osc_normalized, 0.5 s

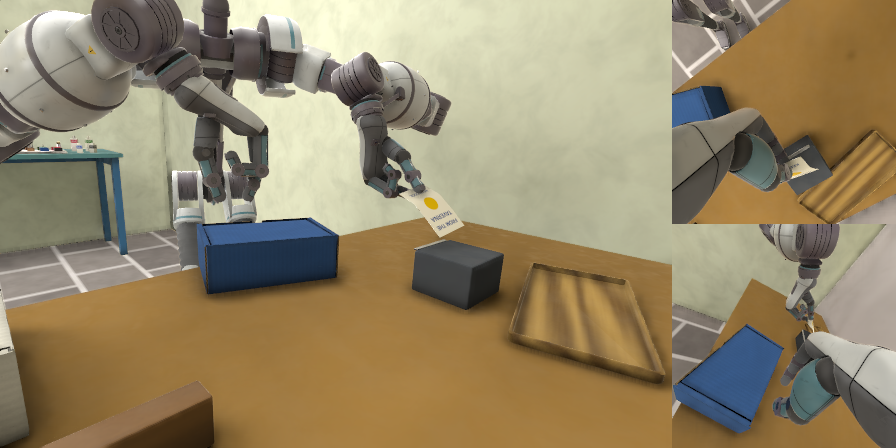R 709 -55 178, 0 0 -100, -1 100 0, 11, tips 21 36 153, 23 81 155, 9 54 93. L 721 280 171, 84 30 -46, 43 16 89, 0, tips 21 -50 153, 25 -65 154, 9 -55 79. Base. Camera 1323 -150 276, -89 40 -24, 40 92 4

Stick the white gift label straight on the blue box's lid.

[0.000, 0.000, 0.000, 0.000, 0.000, 0.000, 0.81, 0.000, 0.000, 0.000, 0.000, 0.000, 0.000, 0.000, 0.000, 0.000, -0.064, -0.023, 0.114, 0.024, -0.062, -0.003, 0.99, 0.000, 0.000, 0.000, 0.000, 0.000, 0.000, 0.000, 0.000, 0.000, 0.000, 0.000, 0.000]
